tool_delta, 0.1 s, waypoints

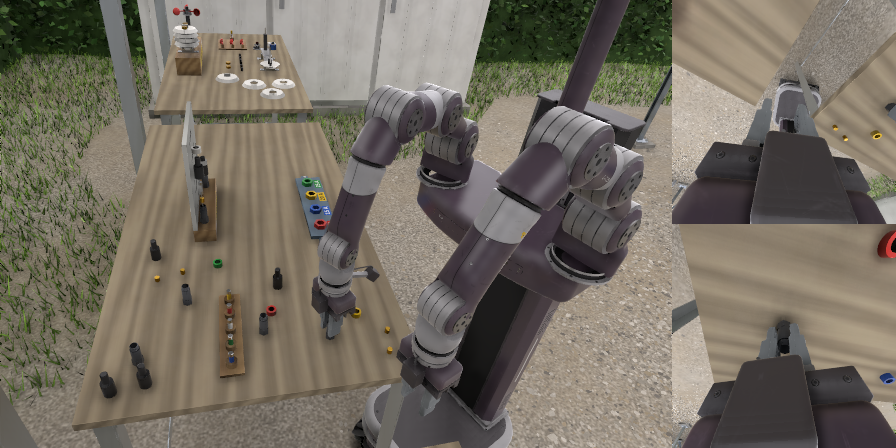R 47 778 677, 0 100 1, -58 -1 82, 18. L 195 691 452, 0 100 -1, -58 1 82, 34. Base. Camera 815, 5 59 81, 100 -8 0

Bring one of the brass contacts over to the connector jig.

R500500480501501500482 L463562516499500500500 B500500500
